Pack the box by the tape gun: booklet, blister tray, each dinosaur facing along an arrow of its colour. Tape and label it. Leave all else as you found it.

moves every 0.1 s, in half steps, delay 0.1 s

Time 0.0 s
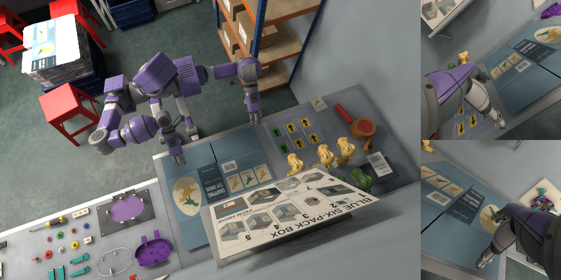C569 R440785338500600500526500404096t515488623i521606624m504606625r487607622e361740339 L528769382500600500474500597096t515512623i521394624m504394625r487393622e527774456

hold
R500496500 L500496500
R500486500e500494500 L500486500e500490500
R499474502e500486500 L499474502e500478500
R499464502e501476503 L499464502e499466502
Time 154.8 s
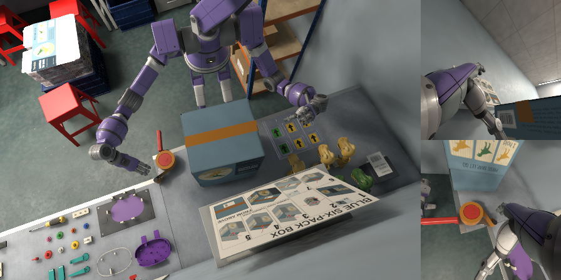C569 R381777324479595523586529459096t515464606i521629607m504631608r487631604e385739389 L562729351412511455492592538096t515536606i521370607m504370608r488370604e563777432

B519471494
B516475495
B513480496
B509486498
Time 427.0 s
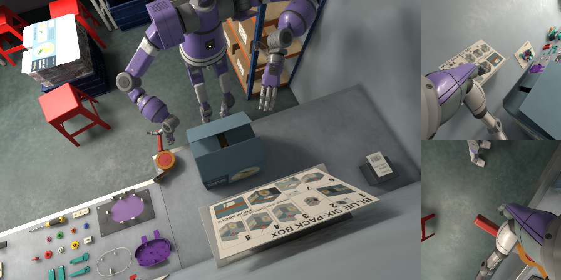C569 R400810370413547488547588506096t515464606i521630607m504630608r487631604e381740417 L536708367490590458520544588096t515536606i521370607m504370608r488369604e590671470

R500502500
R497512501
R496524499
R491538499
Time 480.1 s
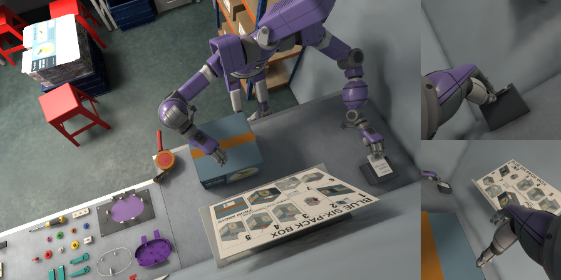C569 R487724316521594475578468446088t515491624i521593625m504594625r488595621e440740385 L684803334527557422482582554000t515459624i521447625m504446625r487448622e659762449

Rt500506500i500494500m500495500r500495500
Rt500505500m500495500r500495500 Lr501505498
Rt500505500i500495500m500495500r500495500
Rt500506500i500495500m500495500r500495500
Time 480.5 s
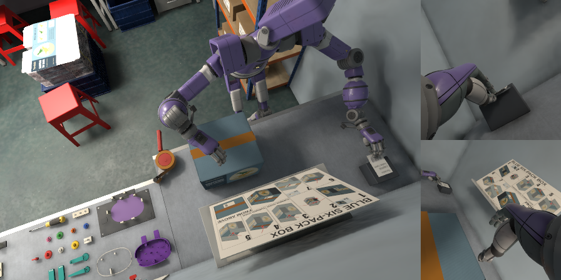C569 R487724316521594475578468446072t515500624i521586625m504588625r488589621e440740385 L684803334527557422482582554000t515459624i521447625m504446625r487449622e659762449

Rt500506500i500495500m500495500r500495500
Rt500505500i500495500m500495500r500495500
Rt500505500i500495500m500495500r500495500
Rt500505500i500495500m500495500r500495500
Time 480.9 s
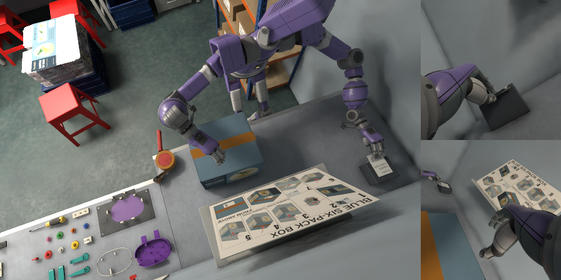C569 R487724316521594475578468446059t515507624i521580625m504582625r488582621e440740385 L684803334527557422482582554000t515459624i521447625m504446625r487449622e659762449

Rt500505500i500495500m500495500r500495500
Rt500505500i500495500m500495500r500495500
Rt500505500i500495500m500495500r500495500
Rt500505500i500495500m500496500r499495500 Li500507498r501506497
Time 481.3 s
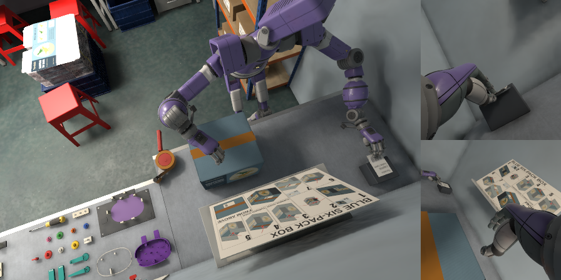C569 R487724316521594475578468446047t515512624i521574625m504575625r488576621e440740385 L684803334527557422482582554000t515459624i521447625m504446625r487449622e659762449

Rt500505500i500495500m500496500r499495500
Rt500505500i500495500m500496500r500495500
Rt500505500i500495500m500496500r500495500
Rt500505500i500495500m500496500r500495500
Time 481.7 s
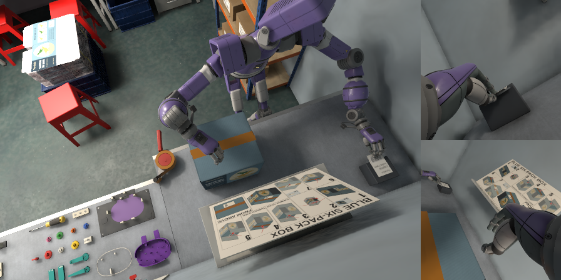C569 R487724316521594475578468446036t515518624i521568625m504570625r487570621e440740385 L684803334527557422482582554000t515460624i521447625m504446625r487449622e659761449

Rt500505500i500495500m500496500r500495500
Rt500505500i500495500m500496500r500495500
Rt500505500i500495500m500496500r500495500
Rt500505500i500495500m500496500r500495500
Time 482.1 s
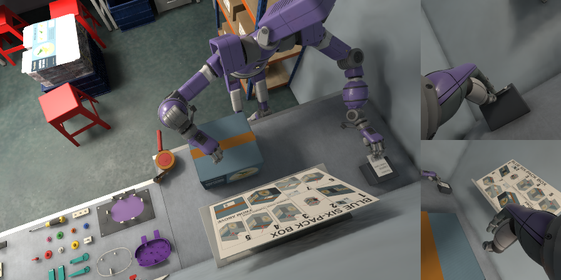C569 R487724316521594475578468446024t515524624i521561625m504565625r487564621e440740385 L684803334527557422482582554000t515460624i521447625m504446625r487449622e659761449

Rt500505500i500495500m500496500r500495500
Rt500505500i500495500m500496500r500495500
Rt500505500i500494500m500495500r500495500
Rt500505500i500495500m500495500r500495500
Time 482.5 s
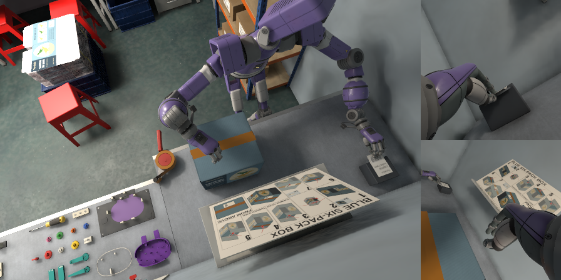C569 R487724316521594475578468446013t515530624i521556626m504560625r487558622e440740385 L684803334527557422482582554000t515460624i521447625m504446625r487449622e659761449

Rt500505500m500495500r500495500
Rt499505500m500495500
Rt499505500m500495500
Rt500505500
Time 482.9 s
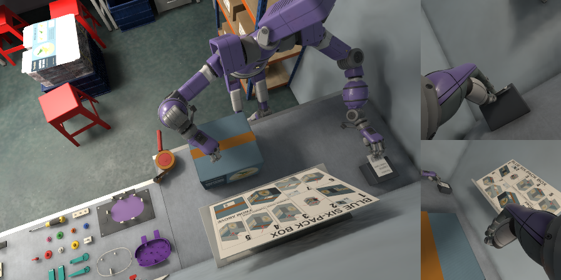C569 R487724316521594475578468446002t515536624i521551626m504554625r487552622e440740385 L684803334527557422482582554000t515460624i521447625m504446625r487449622e659761449

Rt500505500 Lt500487495i499507497m500502499r502506497
Rt500503499i500498499
Rt501508497i500495498m500498499
Rt501512495i499492497m500496498
Rt501504499i499497499m500499500
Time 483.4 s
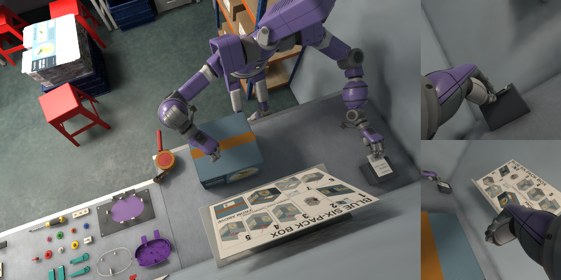C569 R487724316521594475578468446000t515542624i521551625m504550625r487551622e440740385 L684803334527557422482582554000t515460624i521447625m504446625r488449622e659761449

hold
Ri500497499
L499500502
Rt501504499 L501494503
L499488504
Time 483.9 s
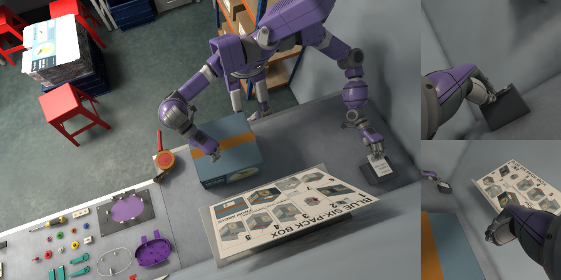C569 R487724316521595475578468446000t515541624i521551626m504550625r487551622e440740385 L684803334526557422482582554000t515459624i520447625m504446625r488449622e659761450

L498480506
L496474509
L496468509i500508497m501503499r500502499
L497464512
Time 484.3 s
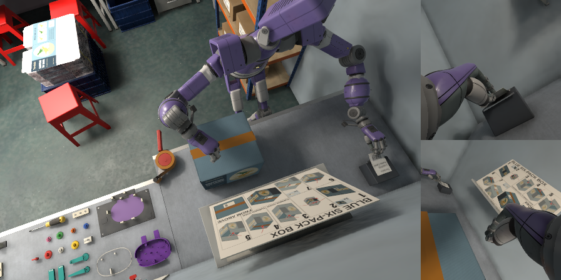C569 R487724316521594475578468446000t515541624i521551626m504550625r487551622e440740385 L684798336526557422482582554000t514458623i521447625m504446625r488453620e661759452

L496456514t501489496r499498501e518468524
R502500501 L493448517
R503500502500498500500 L493446517502502501500
R512498503499494502500 L484442516503504502500
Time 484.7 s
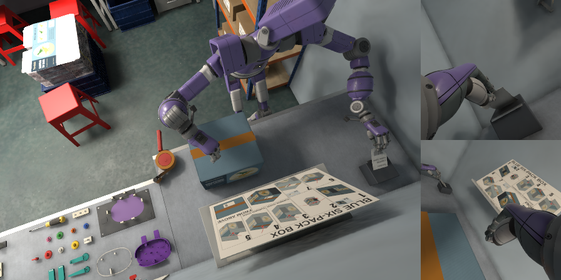C569 R487724316521594475578468446000t515541624i521551626m504550625r487551622e440740385 L683788339526558423481582555000t515458623i521447625m504446625r488452620e664753458

R528496509501490503500 L471436512507508504500
R545494516499484504500 L454426508511512509500
R563492521498478506500 L439420505516516513500
R575490524499474509500t500503499 L428418503519520515500
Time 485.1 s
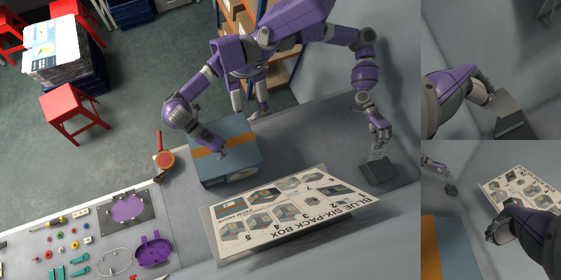C569 R495723319521595476584470454000t515541624i521551626m504550625r487551622e442740383 L675774342518564425481577561000t515458623i521447625m504446625r487452620e668744464

R580492524499472509500 L427420502518522517500t502490496m500504498
R583496527500472507500 L427420502518522517500
R585498528502474508500 L428424500519520515500e506434492
R588498527502474508500t501504499 L426422499519520515500
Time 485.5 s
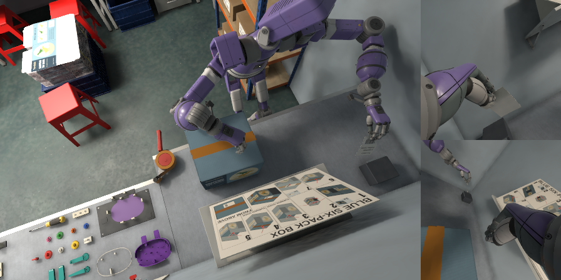C569 R512722325519596480593476473000t514541624i521551626m504550625r487551622e450738374 L658756342499574433484566573000t515458623i521447625m504446625r487452620e670731465

R592500528502474508500 L425420498518520517500
R596502528502472508500 L422418498519522518500
R600502531501472510500 L420416497521522516500
R601502532501472510500 L418416496521522516500
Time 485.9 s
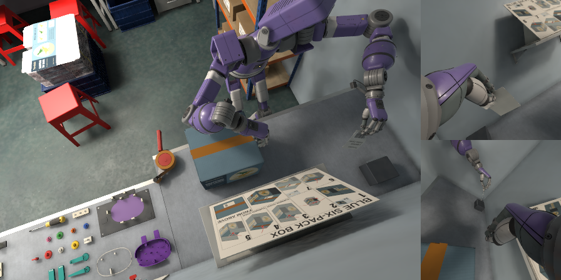C569 R533722331515598485598484493000t515541624i521551626m504550625r487551622e464737364 L640739342480582446489553584000t515458623i521447625m504446625r487452620e670718461

R608502533502472508500t501503499 L414418496519522518500
R608504533502472508500e575476473 L416420497518520517500
R599502532502476508500e565470481 L423428497517518514500
R583500527501480506500e562478486 L435438497516516513500
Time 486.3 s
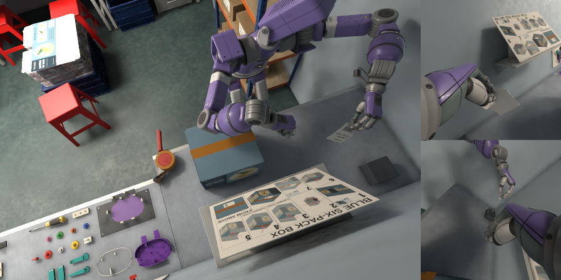C569 R556722339510599488599492514000t515541624i521551626m504550625r487551622e482733356 L621721342463585462497540592000t515458623i521447625m504446625r487452620e667707452

R560502518501484503500 L453456498511512509500
R538502511501490503500 L471472497507508507500
R518500505 L486486500
R506500502 L494496501
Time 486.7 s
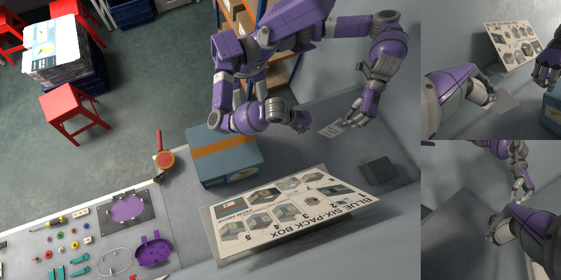C569 R568722343508599490597495524000t515541624i521551626m504550625r487551622e494729354 L612713342455585473503532595000t515458623i521447625m504446625r487452620e664702444

hold
hold
hold
R496500499 L498502499
R482500498498500499500 L491504499496504499500
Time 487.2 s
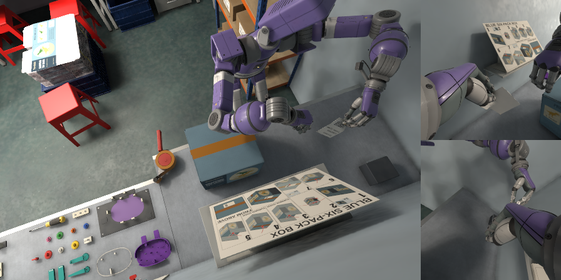C569 R568722343508599490597495524000t515541624i521551626m504550625r487551622e494729354 L611713342455585472503532595000t515458623i521447625m504446625r487452620e664702444

R464502493 L481508497493510500500t503490497i499508497m500504498
R435504486496502499500 L465516496487520501500
R410502481493504500500 L450522493481526499500
R389504479493504500500e401500525 L435526490478530500500e498524474
